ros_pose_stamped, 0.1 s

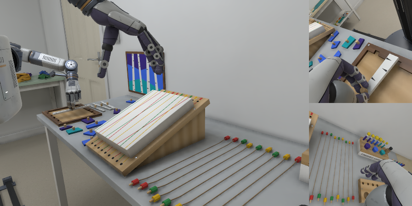R 489 -388 331, 0 0 -100, 100 0 0, 96, tips 15 -12 123, 21 106 124, 4 106 125, -13 107 122, -28 104 102. L 266 434 57, -2 0 -100, -3 100 0, 5, tips 15 -36 125, 24 -57 125, 6 -56 125, -10 -40 64, -21 -39 58. Base. Camera 423 -898 397, 21 94 -27, 97 -24 -5
right_pose: {position: {x: 0.4895, y: -0.3879, z: 0.3314}, orientation: {x: -0.707, y: -0.707, z: 0.000, w: 0.000}}
right_gripper: {position: 0.0960}
right_thumb: {thumb_x: 0.0150, thumb_y: -0.0120, thumb_z: 0.1231}
right_index: {index_x: 0.0211, index_y: 0.1056, index_z: 0.1242}
right_middle: {middle_x: 0.0040, middle_y: 0.1063, middle_z: 0.1253}
right_ring: {ring_x: -0.0125, ring_y: 0.1067, ring_z: 0.1216}
right_little: {little_x: -0.0281, little_y: 0.1044, little_z: 0.1022}
left_pose: {position: {x: 0.2663, y: 0.4345, z: 0.0572}, orientation: {x: 0.017, y: -1.000, z: -0.001, w: 0.009}}
left_gripper: {position: 0.0052}
left_thumb: {thumb_x: 0.0153, thumb_y: -0.0364, thumb_z: 0.1247}
left_index: {index_x: 0.0240, index_y: -0.0569, index_z: 0.1252}
left_middle: {middle_x: 0.0058, middle_y: -0.0563, middle_z: 0.1253}
left_ring: {ring_x: -0.0096, ring_y: -0.0403, ring_z: 0.0642}
left_little: {little_x: -0.0210, little_y: -0.0391, little_z: 0.0581}
base: {forward: 0.0000, left: 0.0000, turn_left: 0.000}

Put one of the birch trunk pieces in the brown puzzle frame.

right_pose: {position: {x: 0.4895, y: -0.3880, z: 0.3314}, orientation: {x: -0.707, y: -0.707, z: 0.000, w: 0.000}}
left_pose: {position: {x: 0.2664, y: 0.4346, z: 0.0572}, orientation: {x: 0.018, y: -1.000, z: -0.001, w: 0.010}}
left_gripper: {position: 0.0012}
left_thumb: {thumb_x: 0.0154, thumb_y: -0.0392, thumb_z: 0.1239}
left_index: {index_x: 0.0237, index_y: -0.0556, index_z: 0.1248}
left_middle: {middle_x: 0.0058, middle_y: -0.0552, middle_z: 0.1248}
left_ring: {ring_x: -0.0097, ring_y: -0.0404, ring_z: 0.0640}
left_little: {little_x: -0.0207, little_y: -0.0391, little_z: 0.0585}
base: {forward: -0.0001, left: 0.0001, turn_left: 0.000}
